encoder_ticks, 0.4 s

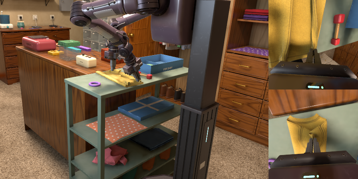R joints 86 1 -119 55 -63 13 -28, 567 -35 938, 0 0 -100, -8 -100 0, 3. L joints 77 30 -115 110 -36 -10 -25, 335 -34 927, -6 -48 -88, -7 -87 48, 4. Torso joints 871. Base. Camera -659 1026 1362, 66 -68 -33, -71 -71 5
3028,2065,691,2670,1331,2197,1732,3,2919,2386,736,3294,1642,1935,1760,4,871,0,0,2048

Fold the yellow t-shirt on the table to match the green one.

3020,2056,687,2656,1337,2197,1730,0,2912,2397,734,3291,1659,1943,1743,6,871,0,0,2048
